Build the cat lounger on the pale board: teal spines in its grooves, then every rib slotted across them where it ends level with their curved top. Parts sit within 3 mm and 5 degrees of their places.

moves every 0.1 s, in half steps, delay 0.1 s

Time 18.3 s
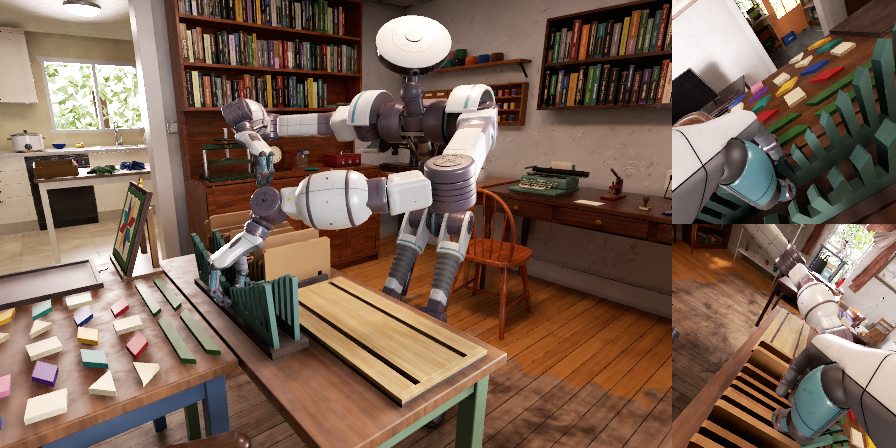C515 R437551575500600500560500420017t521539653i530577655m506577654e423510705 L430609483500600500580500560009t522455654i530425655m506425655e565538482

Lt501483494i500507498m500507498
Lt500486495i500509498m500509497
Lt499490496i500512496m500511495
hold
hold
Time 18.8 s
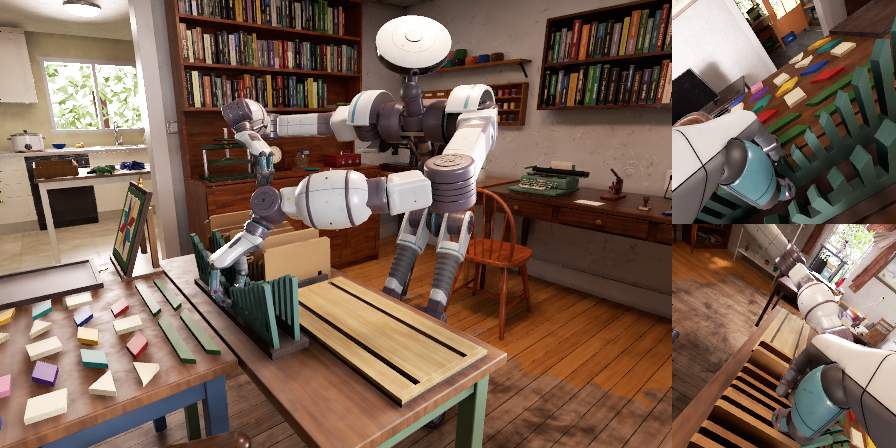C515 R437551575500600500560500420017t521539653i530577655m506577654e423510705 L430609483500600500580500560008t521456654i530427655m505427655e565538482

hold
L500488500
L500474500
L500458500
L500446500e502468490
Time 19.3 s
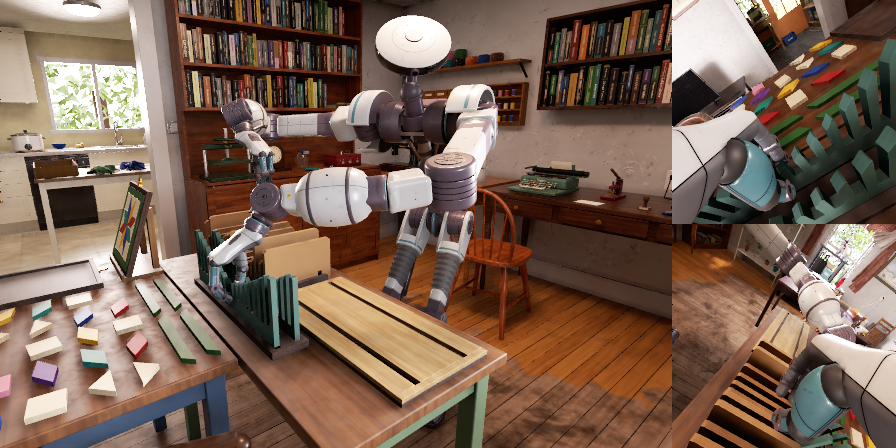C515 R437551575500600500560500420017t521539653i530577655m506577654e423510705 L430605483500600500580500560008t521457654i530429654m505429654e565537481

L500426500e501456488
L500408500e503450487
L503398501e503448487
L509394500e507446488
L523398497e521448483
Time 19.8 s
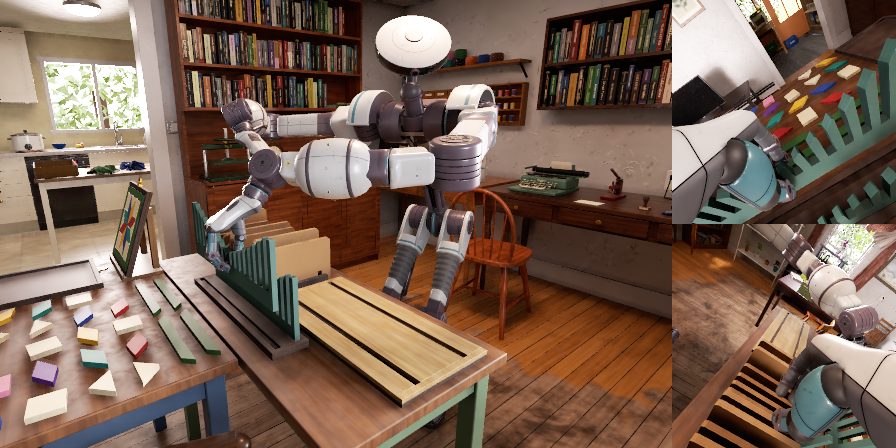C515 R437551575500600500560500420017t521539653i530577655m506577654e423510705 L431583483500600500580500560008t521457654i530429654m505429654e566526478

L543404497e539454479
L566424494503500496500e557460474
L582438491e567464474
L596466491504500494500e579478475
L602486490505500493500e587490477
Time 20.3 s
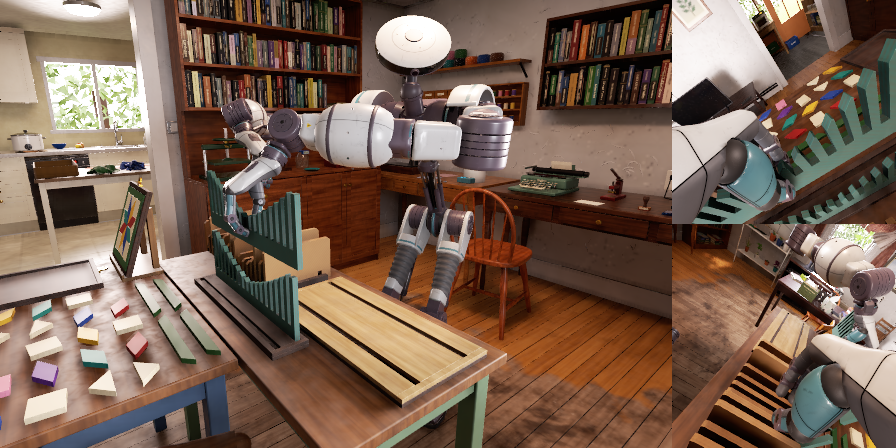C515 R437551575500600500560500420017t521539653i530577655m506577654e423510705 L446562482501600501580499560008t521457654i530429654m505429654e578514472

L605504491506500490500e587498482
L607516490508500489500e589502485
L607520490508500489500e589502490
L606520488508500489500e586502493
L604516489508500489500e589500496
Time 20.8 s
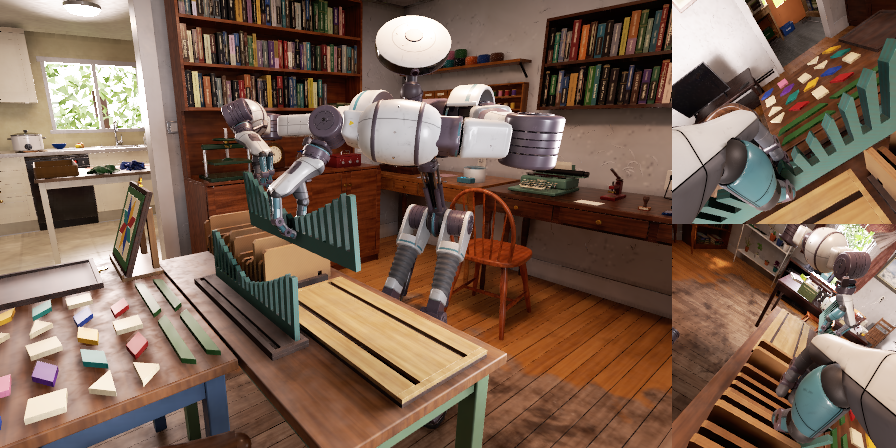C515 R437551575500600500560500420017t521539653i530577655m506577654e423510705 L475564479508599506580490560008t521457654i530429654m505429654e602513467

L605520491507500488500e587502500
L605518491505500488500e589502503
L607520490506500490500e593502508
L607524490507500492500e593500512
L602530490505500493500
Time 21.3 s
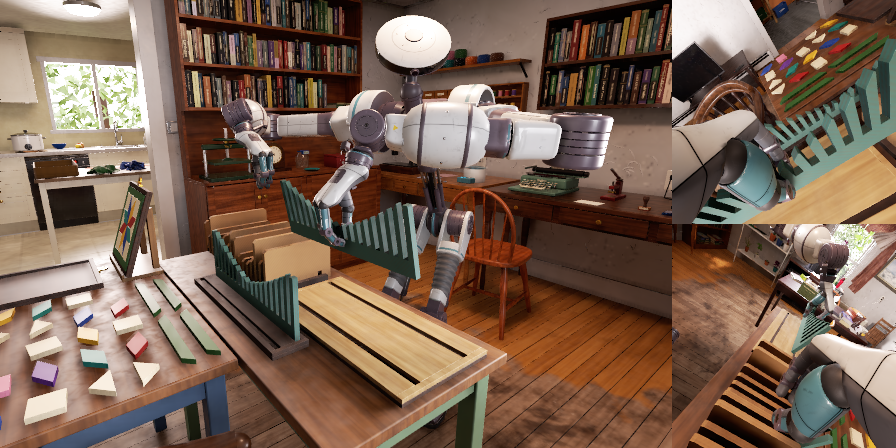C515 R437551575500600500560500420017t521539653i530577655m506577654e423510705 L503568477517598511578480559008t521457654i530429654m505429654e627513467

L594550492504500494500
L581568492
L559584493503500496500
L538592497e536528514
L518588500e515526508
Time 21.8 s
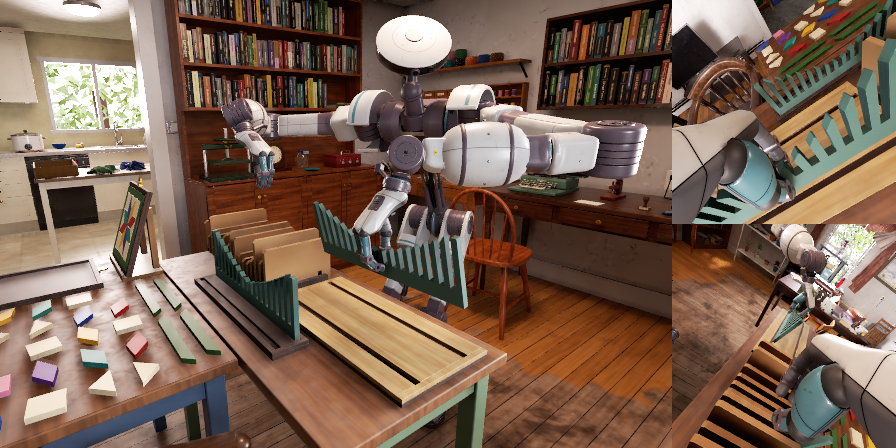C515 R437550575500600500560500420017t521539653i530577655m506577654e423510705 L524585475520597513578476558008t521457654i530429654m505429654e648518472

L506576499e500526504
L500556500
L500536500
L500516500
hold
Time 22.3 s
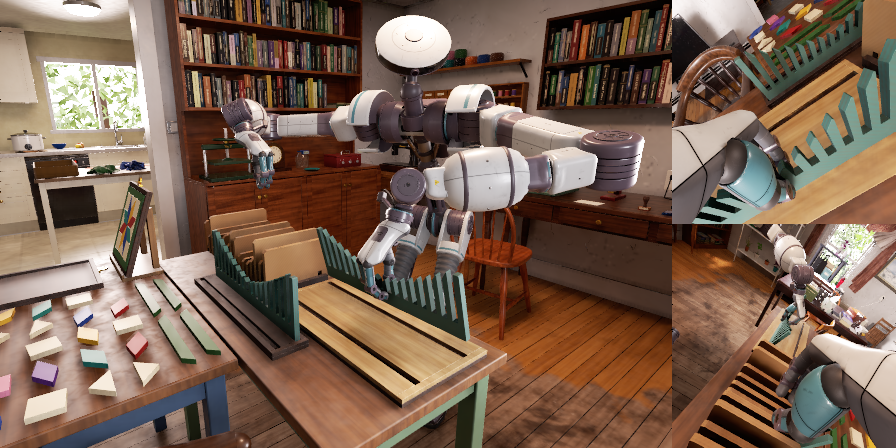C515 R437551575500600500560500420017t521539653i530577655m506577654e423510705 L526601475521597513577475558008t521457654i530429654m505429654e649524473

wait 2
L500500500
L501502497
L501508493
L501514493
L499518498
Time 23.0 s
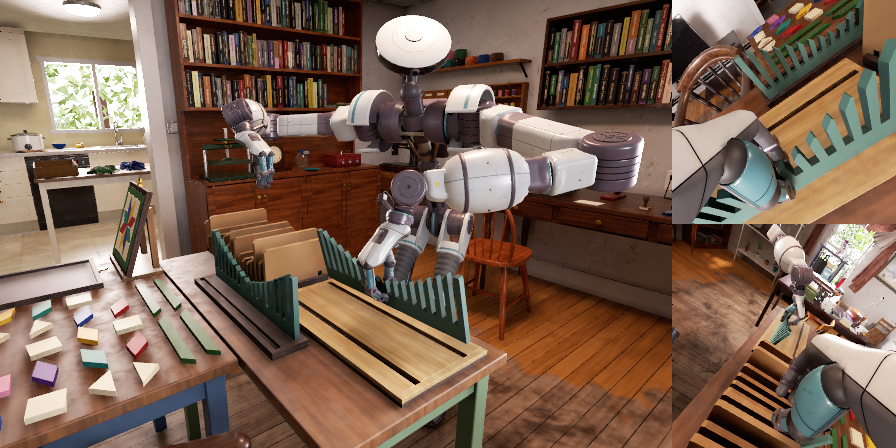C515 R437551575500600500560500420017t521539653i530577655m506577654e423510705 L526602474521597513578476558008t521457654i530429654m505429654e650525474

L500518500
L500514500
L500510500
L500508500
L498508501
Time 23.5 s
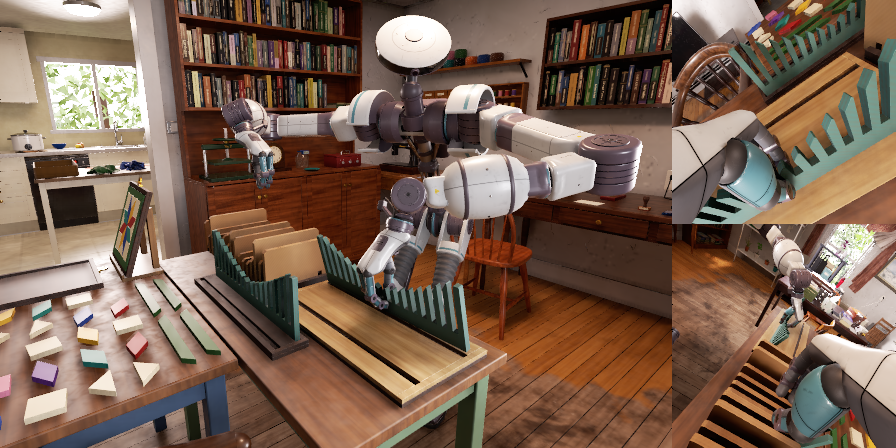C515 R437551575500600500560500420017t521539653i530577655m506577654e423510705 L526606473521597513578476558008t521457654i530429654m505429654e649527474

L496506502501500502500
L497504504
L498504501501500502500
L499502498
L496502496
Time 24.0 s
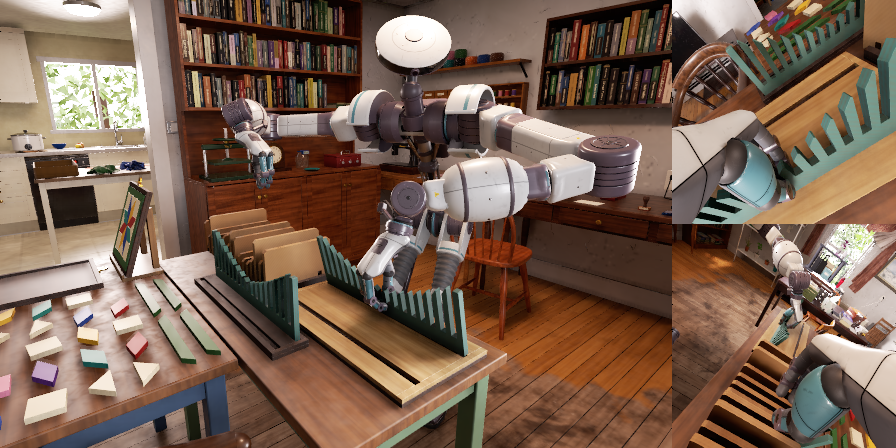C515 R437551575500600500560500420017t521539653i530577655m506577654e423510705 L525607474519597514578476558008t521457654i530429654m505429654e649528474

L496504496499500503500
L500504500495500507500
L506500504490500512500
L509500505489500514500
L507502505489500514500
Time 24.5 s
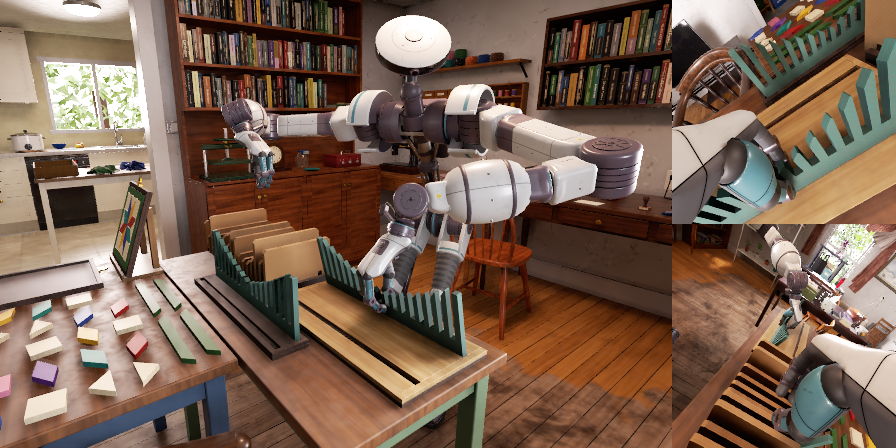C515 R437551575500600500560500420017t521539653i530577655m506577654e423510705 L525608473515598511579482559008t521457654i530429654m505429654e652529475

L507504505491500513500e530500512
L507504505491500513500
L507504505491500513500
L507504505492500511500
hold
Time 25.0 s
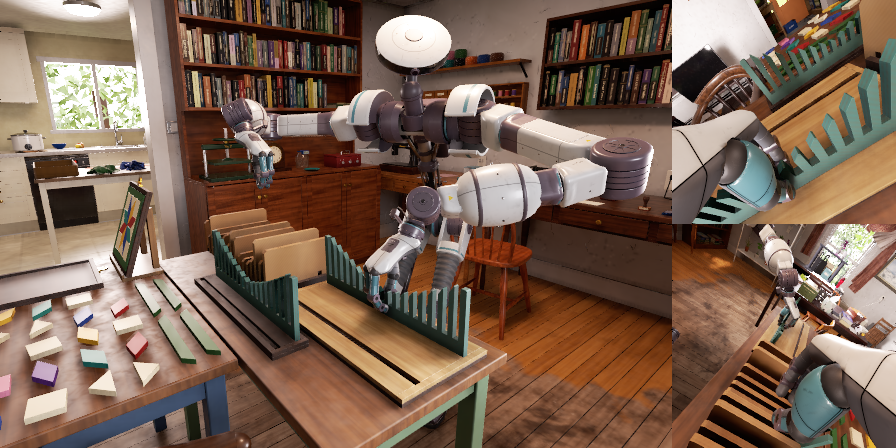C515 R437551575500600500560500420017t521539653i530577655m506577654e423509705 L527609474502600502580497560008t521457654i530429654m505429654e660530478

hold
hold
Lt497509500i500493500m500493500
Lt497511499i500492500m500491499
Lt498510498
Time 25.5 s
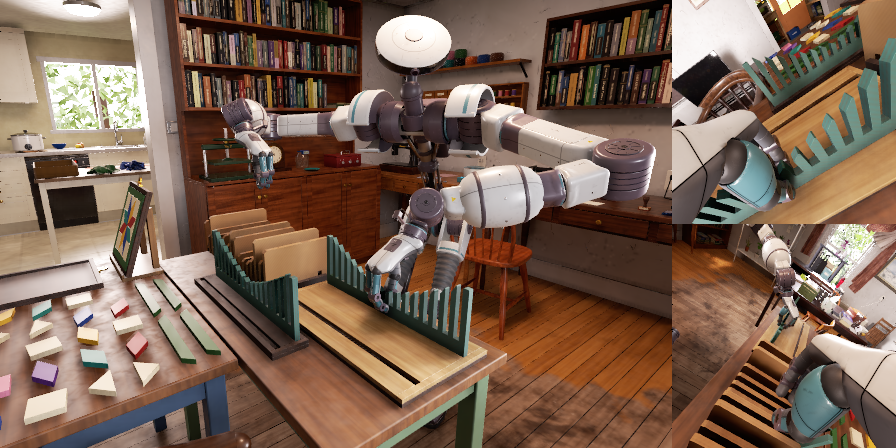C515 R437551575500600500560500420017t521539653i530577655m506577654e423509705 L527609475500600500580500560010t520458654i530428654m505428654e661530479

Lt499507499i500494500m500495500
Lt500498500i500499501m500500501
Lt500495500i500501500m501502501
Lt500494500
Lt500496500
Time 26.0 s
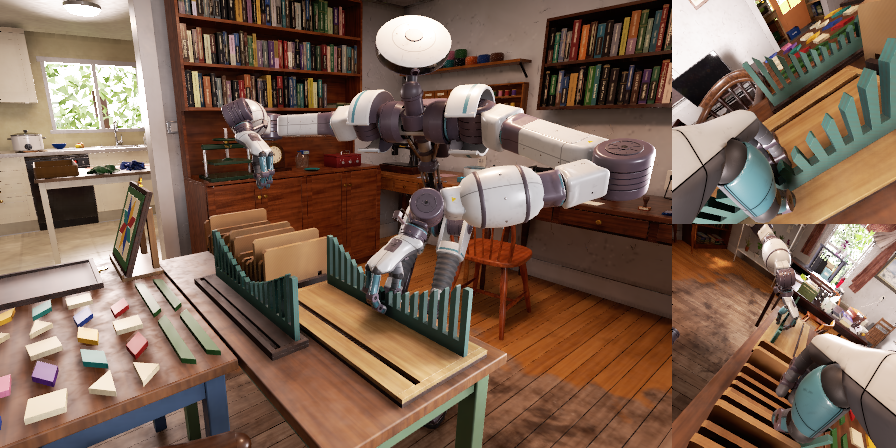C515 R437551575500600500560500420017t521539653i530577655m506577654e423509705 L527609475500600500580500560025t518466653i530421655m505421654e661531479

hold
hold
hold
hold
hold
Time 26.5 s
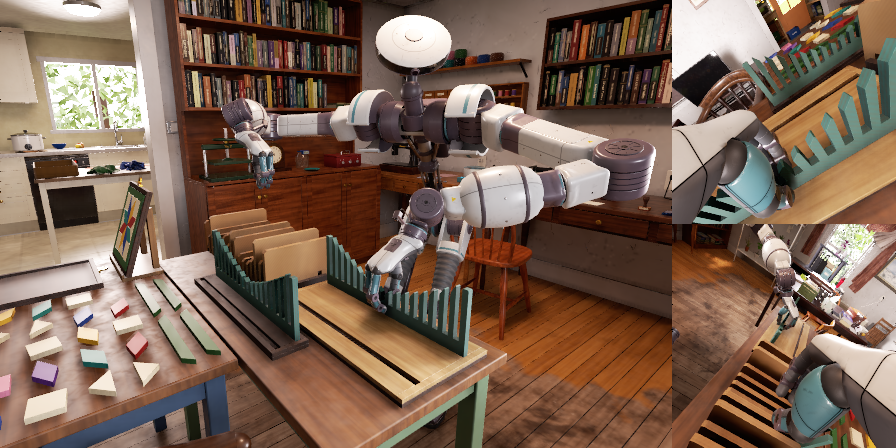C515 R437551575500600500560500420017t521539653i530577655m506577654e423509705 L527609475500600500580500560019t518462653i530422654m506422654e661531479

L500484500
L500466500
L500454500
L500450500
L498446501e502474495
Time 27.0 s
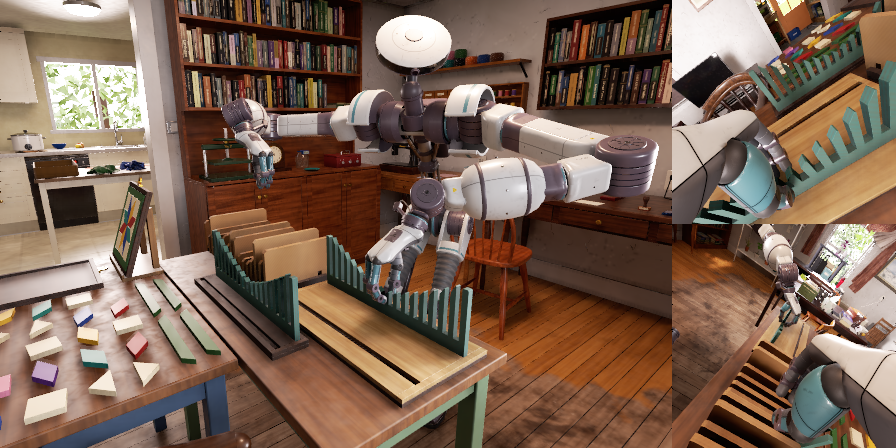C515 R437551575500600500560500420017t521539653i530577655m506577654e423509705 L527602475500600500580500560019t518462653i530422654m506422654e662528479

L494446501e496474493
L479454503e486484489
L463462507e465492484
L444472509
L427476511
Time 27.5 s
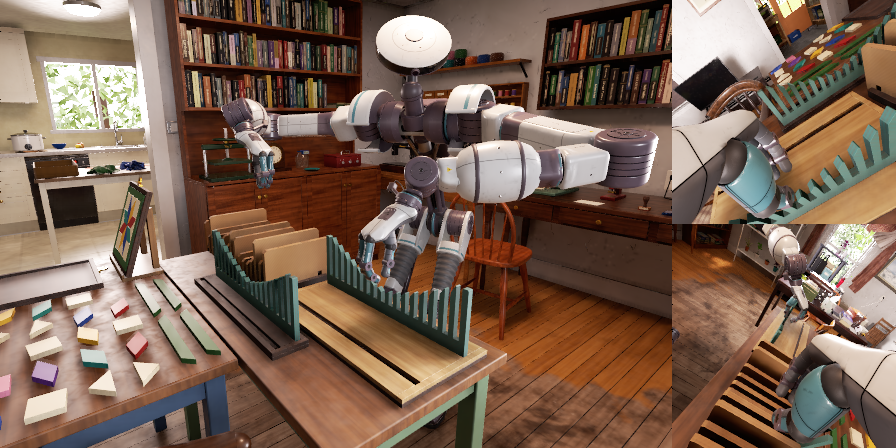C515 R437550575500600500560500420017t521539653i530577655m506577654e423510705 L521589476500600500580500560019t518462653i530422654m506422654e659524477

L414484516
L408488516e403508474
L402492517e397506477
L396492520e393510481
L394496521e389512488
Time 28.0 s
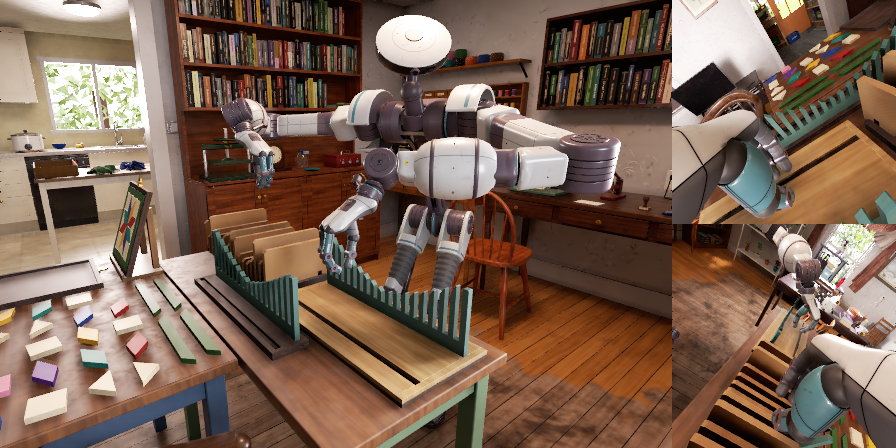C515 R437551575500600500560500420017t521539653i530577655m506577654e423509705 L497586480500600500580500560019t518462653i530422654m506422654e635526470

L393494519e387508493
L393494519e392506498
L394494521e393506504
L394494521e395504509
L396494520e400504514
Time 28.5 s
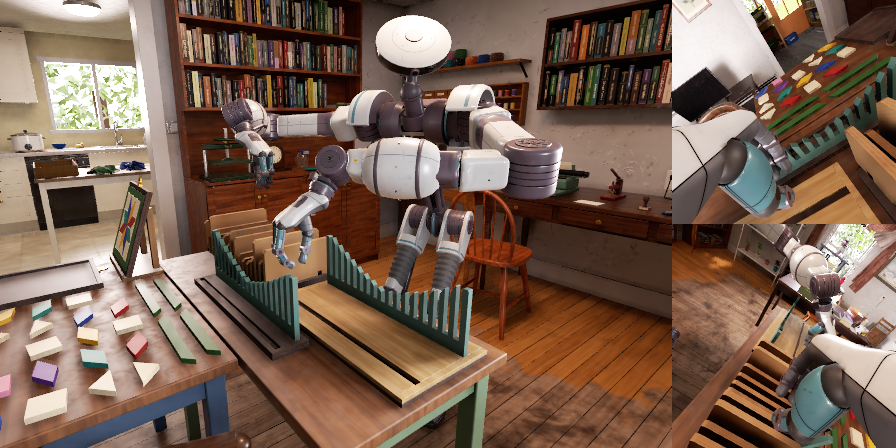C515 R437551575500600500560500420017t521539653i530577655m506577654e423510705 L469584486501600500580499560019t518462653i530422654m506422654e604528469

L404496518e408502516
L414496516e418500518
L433502513e436502516
L449508510499502503500
L462524505
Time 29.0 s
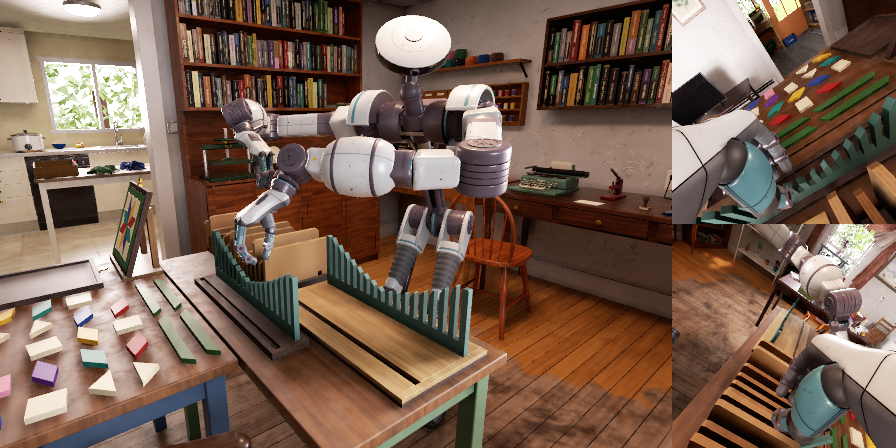C515 R437551575500600500560500420017t521539653i530577655m506577654e423510705 L446584491501600500580499560019t518462653i530422654m506422654e580528474

L472538503
L484542503
L494534501
L500520500
hold
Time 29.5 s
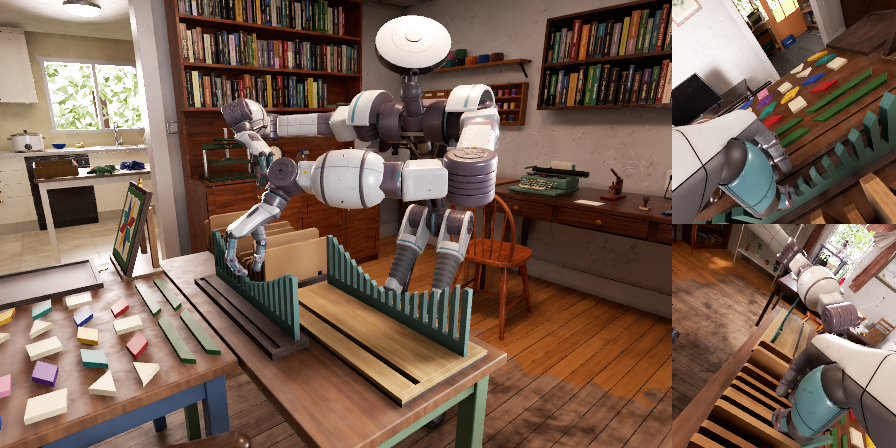C515 R437551575500600500560500420017t521539653i530577655m506577654e423510705 L440593491500600500581500559019t518462653i530422654m506422654e574533477

hold
hold
L497512499e496498502
L497522499499498498500
L499528498
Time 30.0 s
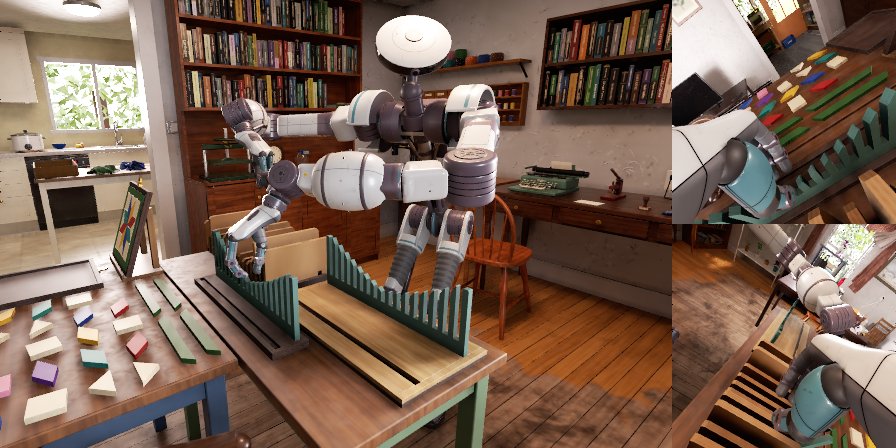C515 R437550575500600500560500420017t521539653i530577655m506577654e423510705 L440594491500600500581500559019t518462653i530422654m506422654e574534477

L500532500
L500534500
L500534500
L502534499
L500536500e502514504
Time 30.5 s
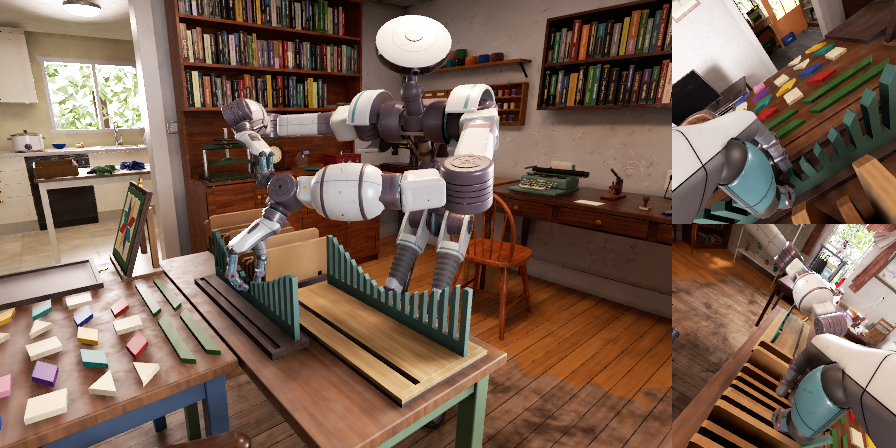C515 R437551575500600500560500420017t521539653i530577655m506577654e423510705 L440603491500600500580500560019t518462653i530422654m506422654e573538478

L500530500e499510503
L500522500e501508502
L500512500
hold
hold
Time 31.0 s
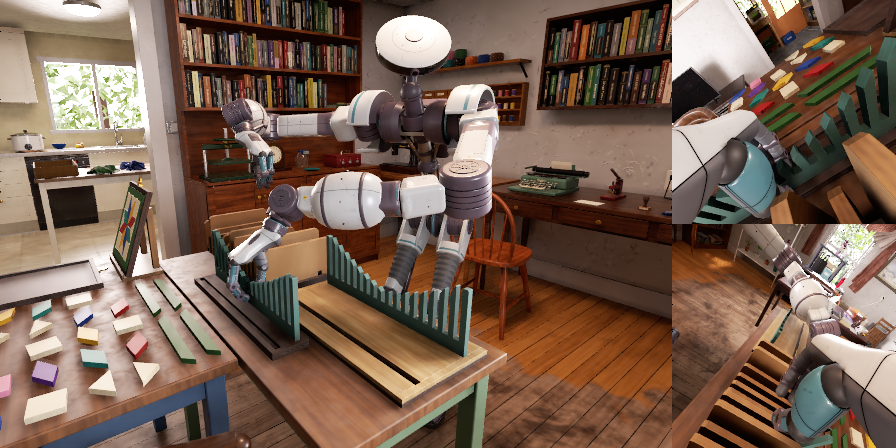C515 R437551575500600500560500420017t521539653i530577655m506577654e423510705 L440609491500600500580500560019t518462653i530422654m506422654e573541479

Lt501491499i500505500m500505500
hold
Lt501492500
Lt501492500i499503500m500503500
Lt502488498i499504500m499504499
Lt503484497i499506500m499505499
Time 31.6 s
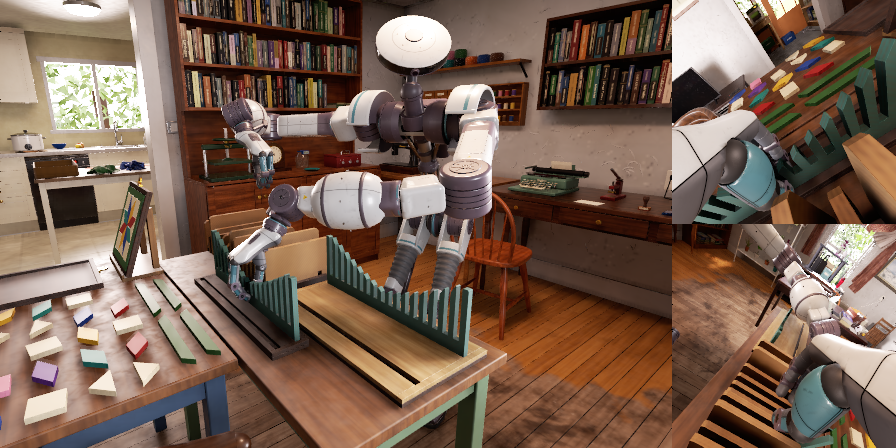C515 R437551575500600500560500420017t521539653i530577655m506577654e423510705 L440609491500600500580500560010t519455654i530425655m506425655e573541479

Lt503482495i499508499m500507498
Lt504482494i500510498m501508497
Lt503486495i500511496m502510495
hold
hold
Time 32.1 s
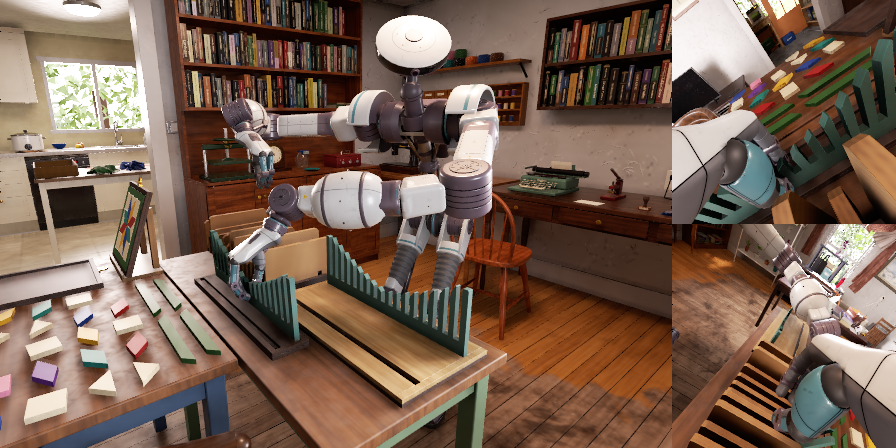C515 R437551575500600500560500420017t521539653i530577655m506577654e423510705 L440609491500600500580500560008t519455654i530427655m506427655e573541479

hold
L500488500
L502474499
L503454496
L508440494
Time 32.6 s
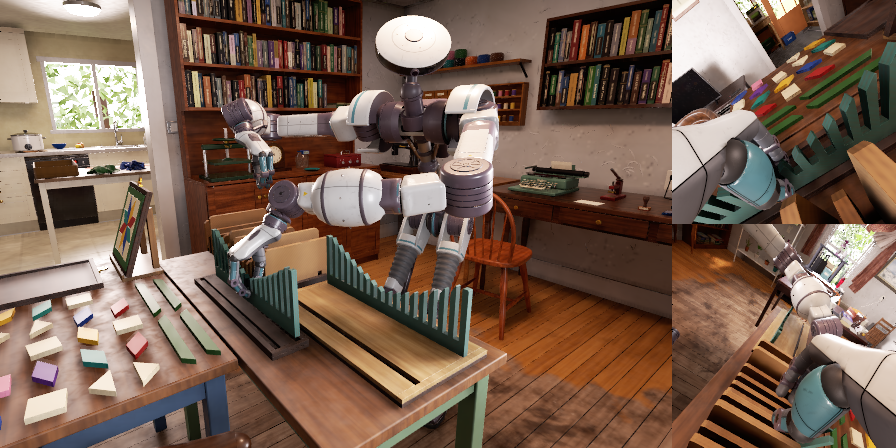C515 R437551575500600500560500420017t521539653i530577655m506577654e423510705 L441605491500600500580500560008t519455654i530427655m507427655e574540479

L522424487e522456480
L536414478502500499500e535448476
L545406469503500496500e543446474
L552408465504500496500e550448475
L557412461504500494500e551448477
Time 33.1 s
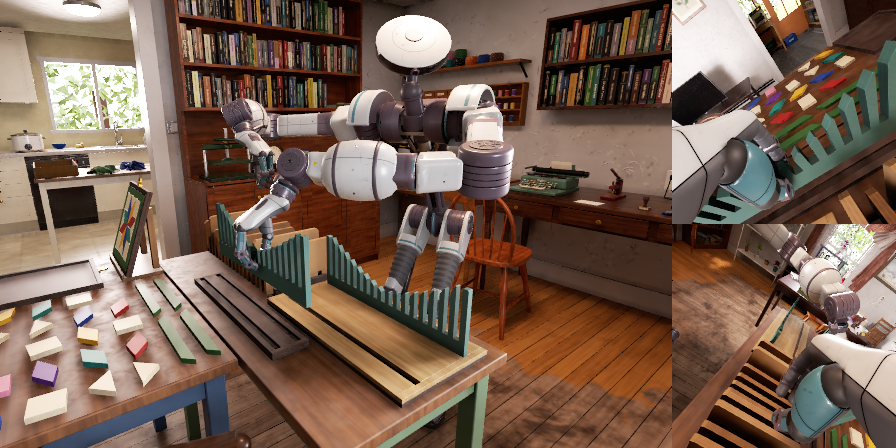C515 R437551575500600500560500420017t521539653i530577655m506577654e423510705 L449584485501600501580499560008t520455654i530427655m507427655e581529474

L561414457505500493500e553448481
L572434451508500489500e556458483
L582454444509500487500e566466485
L590480438510500484500e570478488
L593496434511500486500e570486492
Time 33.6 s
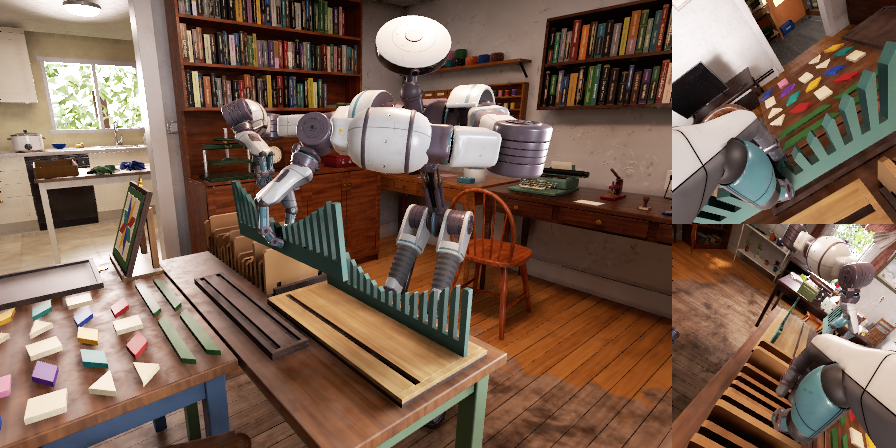C515 R437551575500600500560500420017t521539653i530577655m506577654e423510705 L468566473509599506580489559008t520455654i530427655m507427655e597517468

L591512435509500487500e573496495
L588524439507500488500e568504498
L581548447506500490500e565516501
L570566452504500494500e558524505
L552590465e546534507
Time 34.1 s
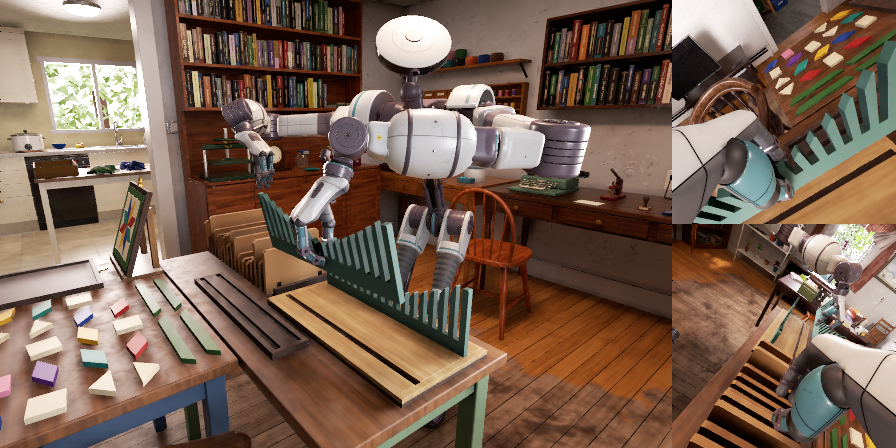C515 R437550575500600500560500420017t521539653i530577655m506577654e423510705 L492573457519597513578477558008t520455654i530427655m507427655e615517467

L533600477e528540506
L515596490e510540506
L504580498e501534506
L498560501e498526505
L500542500e497518504
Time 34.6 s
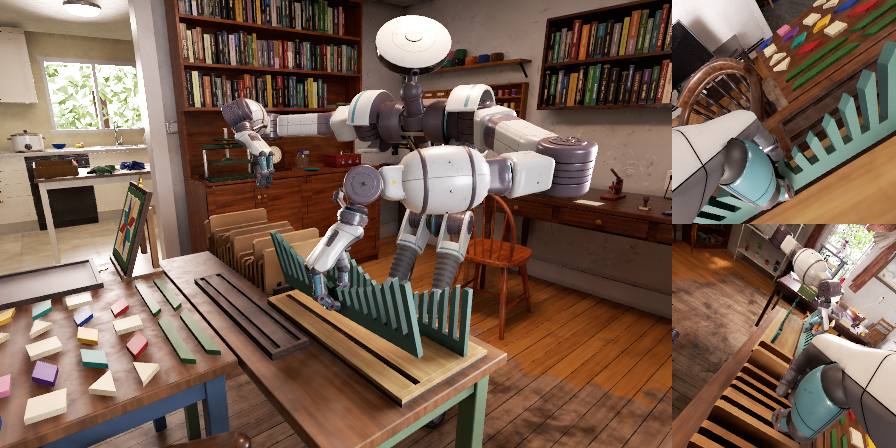C515 R437551575500600500560500420017t521539653i530577655m506577654e423510705 L498597453521597513578475558008t520455654i530427655m507427655e622527469

L500520500
hold
hold
hold
hold
L500502500503500501500
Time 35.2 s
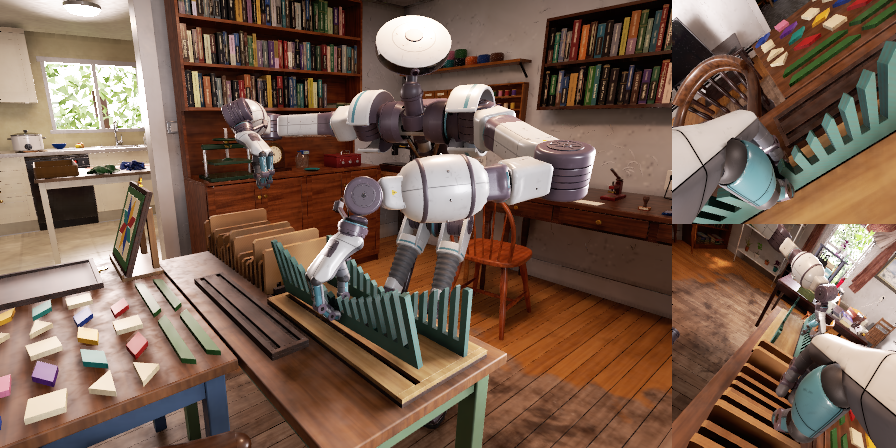C515 R437551575500600500560500420017t521539653i530577655m506577654e423510705 L498601453520597513578476558008t520455654i530427655m507427655e622529469

L503508501504502500500
L503514501
L500518500501500502500
L500516500
L500512500
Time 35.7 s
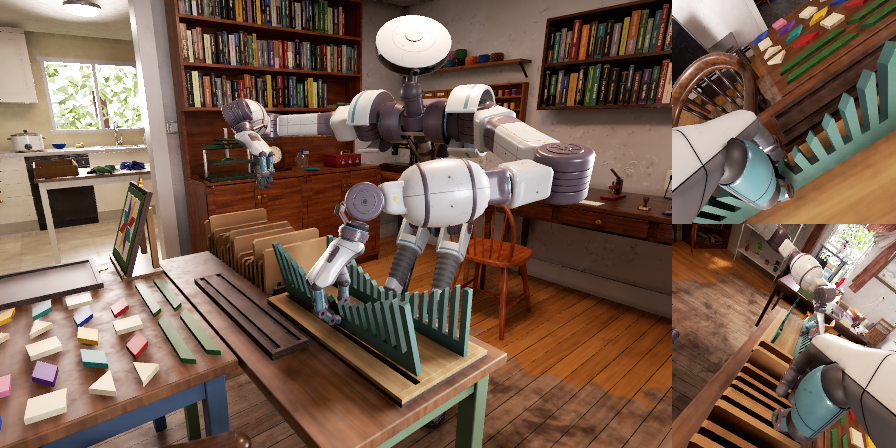C515 R437551575500600500560500420017t521539653i530577655m506577654e423510705 L498604453520597515578475557008t520455654i530427655m507427655e622531469

L500508500
L500508500
L499508503
L497506504503500501500
L497504504
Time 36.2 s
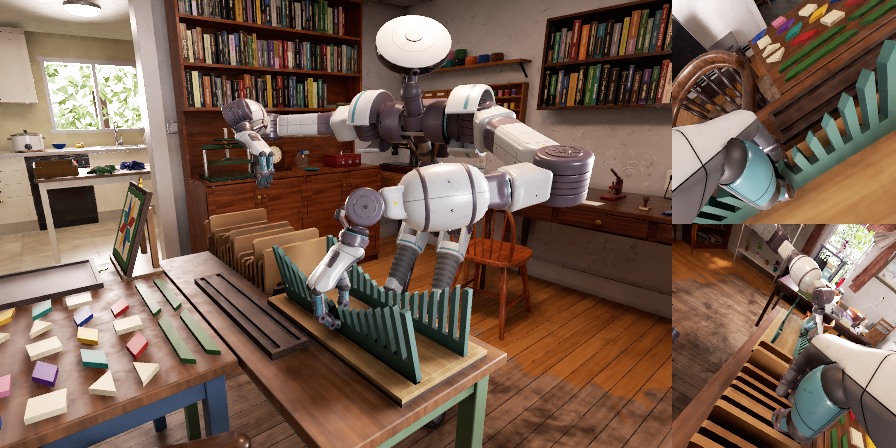C515 R437551575500600500560500420017t521539653i530577655m506577654e423510705 L498607453520597515578475557008t520455654i530427655m507427655e622532470

L497502499
L495502498
L494504496501500502500
L497504499496500506500
L504502503492500511500
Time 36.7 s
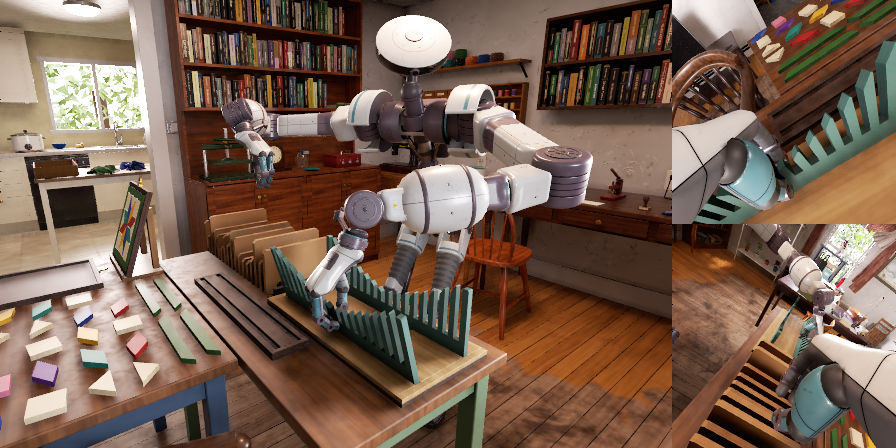C515 R437551575500600500560500420017t521539653i530577655m506577654e423510705 L497608453519597516579475557008t519455654i530427655m507427655e621533470

L507502505491500513500
L507502505489500514500
L507504505489500514500e534504506
L507504505491500513500
L507504505491500513500
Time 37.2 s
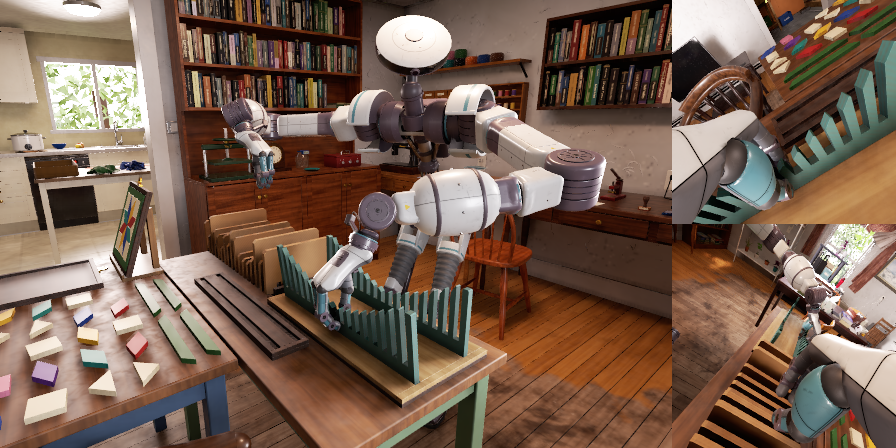C515 R437551575500600500560500420017t521539653i530577655m506577654e423510705 L498608453507600507581491558008t519455654i530427655m507427655e629535471

L507504505490500512500
L504502504495500507500
hold
hold
Lt499508500i500496500m500494500
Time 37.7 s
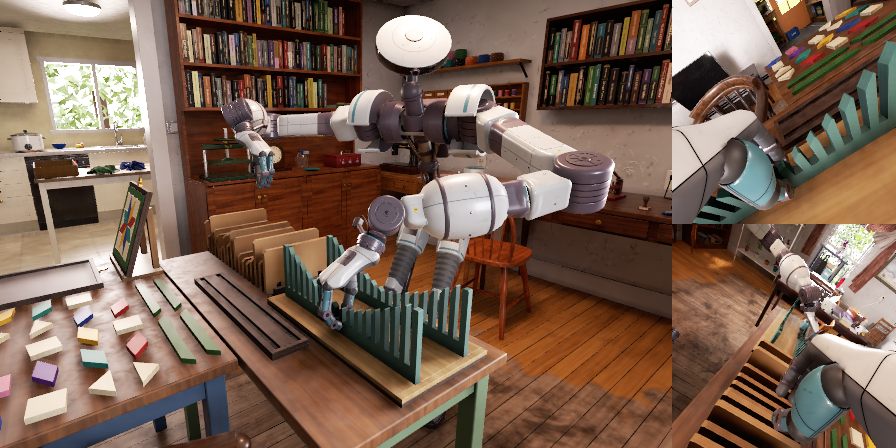C515 R437551575500600500560500420017t521539653i530577655m506577654e423510705 L499609454500600502581499559008t519455654i530427655m507427654e635536472

Lt499511499i500493500m500491500
Lt500510498i500492500m501491499
Lt500508499i500495500m500495500
Lt500499500i500501500m499501500
Lt500496501m499504501
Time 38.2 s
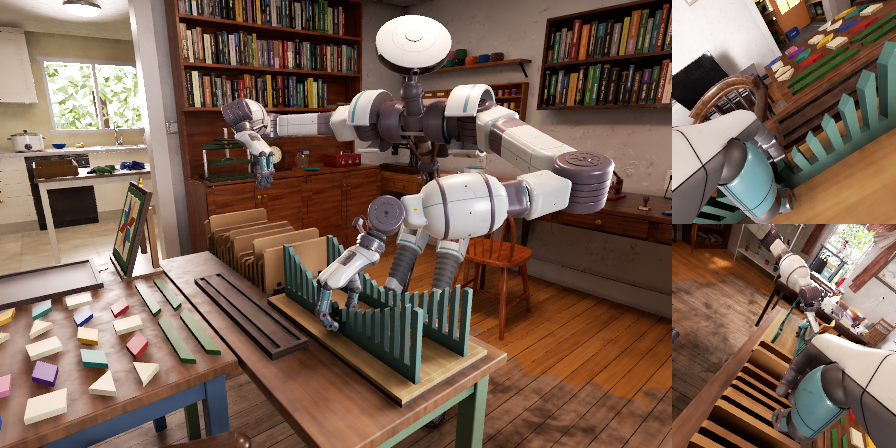C515 R437551575500600500560500420017t521539653i530577655m506577654e423510705 L499609454500600502581499559027t519466653i530419655m507418654e635536472

Lt500494500
hold
hold
R493506495 L500484500
R486514489 L500466500t500499500
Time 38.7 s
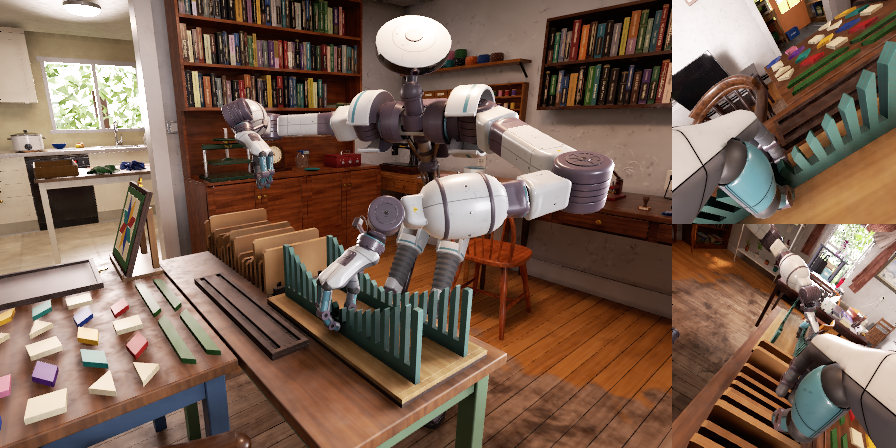C515 R437551575500600500560500420017t521539653i530577655m506577654e423510705 L499609454500600502581499559018t519461653i530422655m506422655e635536472

R487532491 L500452500
R491552495 L500448500e504474494
R494570496 L501442497e505470493
R494580496 L504440496e506472495
R494576496 L517430485e519466497
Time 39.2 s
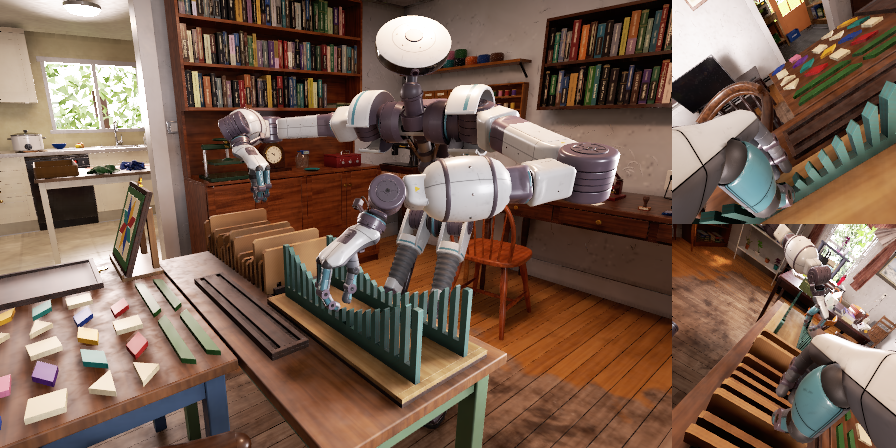C515 R434564573500600500560500420018t521539653i530577655m506577654e422512704 L499595454500600502581499559018t519460653i530422655m506422655e636531471

R496566497 L533424472500502500500e536460500
R499546498 L552428456e549460505
R499530498 L567440447500504500500e561464510
R499514498 L575446439500506500500
R500506500 L576450436500508500500
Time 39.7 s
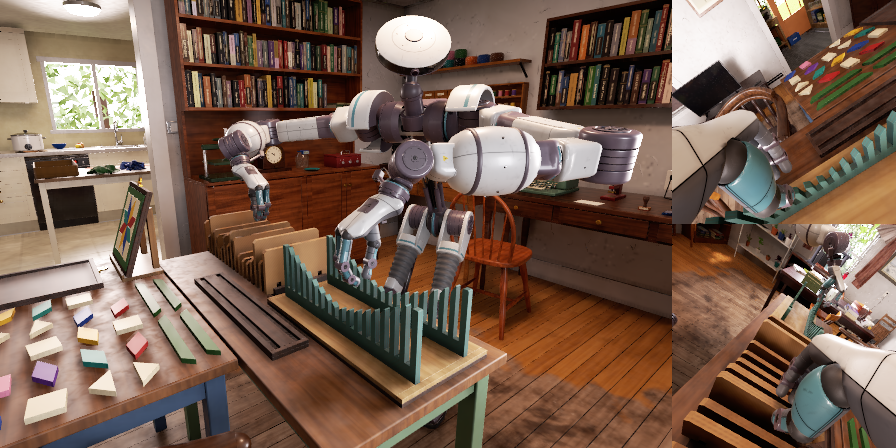C515 R433577572500600500560500420018t521539653i530577655m506577654e422515703 L512577444499600501582500557018t519460653i530422655m506422655e646521472

L576450436502510499500
L576450438500512500500
L576450438500512500500e546474517
L576450438500512500500e538474515
L576450436500512500500e537478515
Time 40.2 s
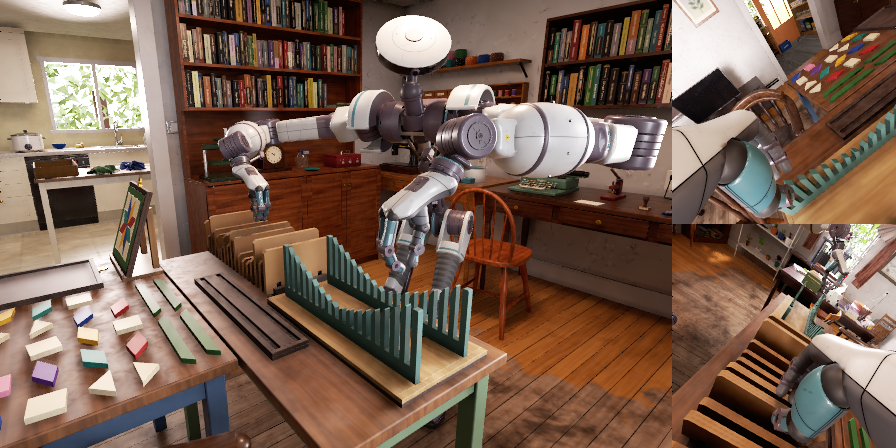C515 R433577572500600500560500420018t521539653i530577655m506577654e422516703 L532563426499600501588500548018t519460653i530422655m506422655e661515477

L576452436500514500500
L576448436500514500500
L576452438499514498500
L575450439499514498500
L575450439499512498500e505484502
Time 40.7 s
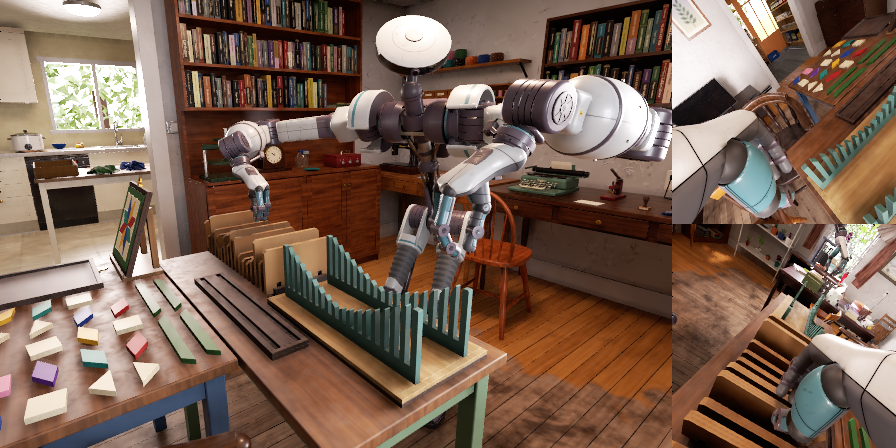C515 R433577572500600500560500420018t521539653i530577655m506577654e422516703 L552550409499600501593500536018t519460653i530422655m506422655e669511480

L574450437500512500500e504484503
L573454440500510500500e496486497
L568468444499508498500e494490496
L565484446499508498500e491494495
L567506442499506498500e492500497
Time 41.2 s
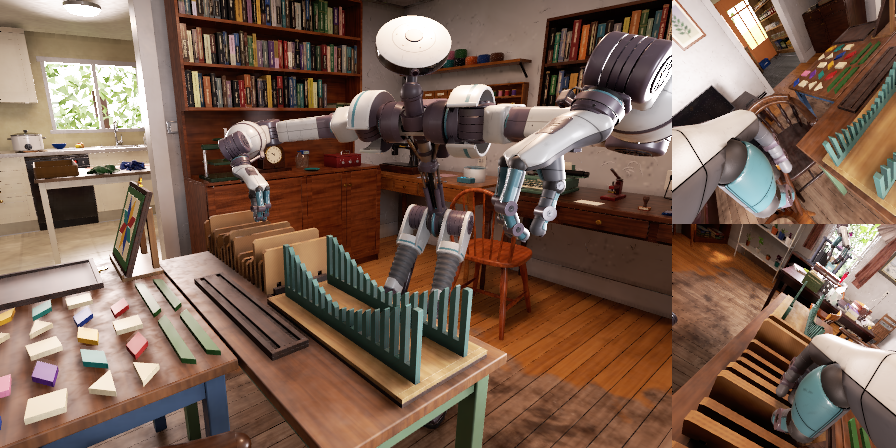C515 R433577572500600500560500420018t521539653i530577655m506577654e422516703 L572539393499600500596501527018t519460653i530422655m506422655e669508480

L571528441499504498500e492506497
L562544449499504498500
L544550463
L525546479
L511534490
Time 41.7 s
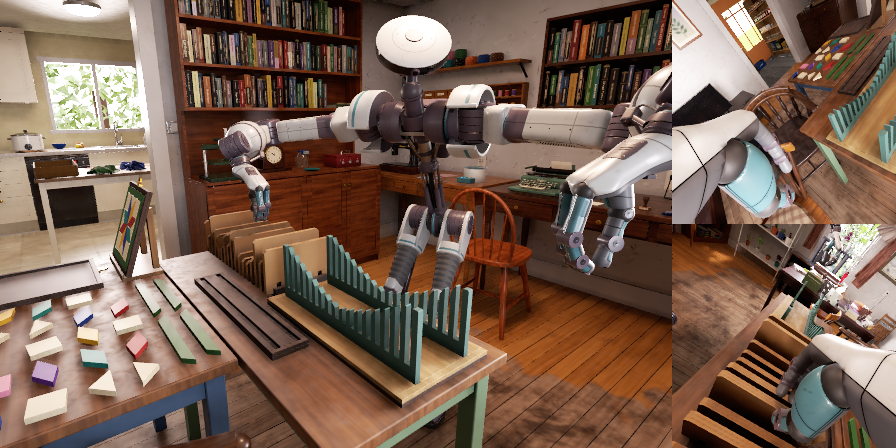C515 R433577572500600500560500420018t521539653i530577655m506577654e422516703 L587548380500600500597500523018t519460653i530422655m506422655e666510479

L504518498
hold
L500500500
hold
R501500497
R505500493502498499500
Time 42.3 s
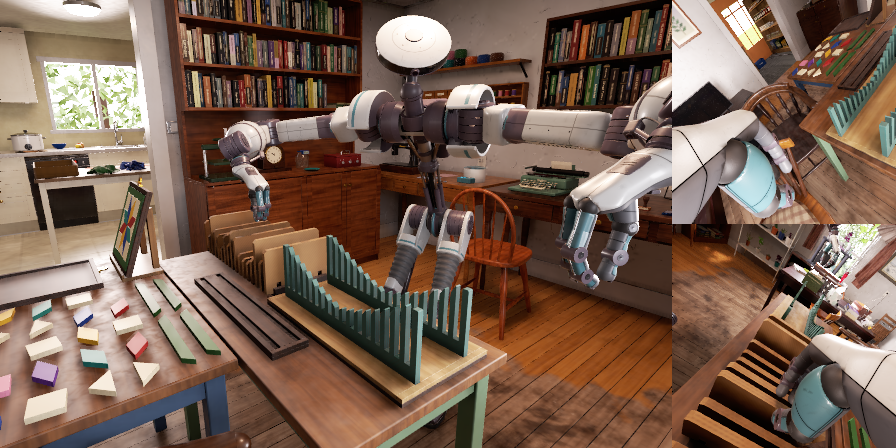C515 R433577572500600500560500420018t521539653i530577655m506577654e422516703 L588551379500600500597500523018t519460653i530422655m506422655e666511479

R509500487e493506486
hold
R502498495
hold
hold
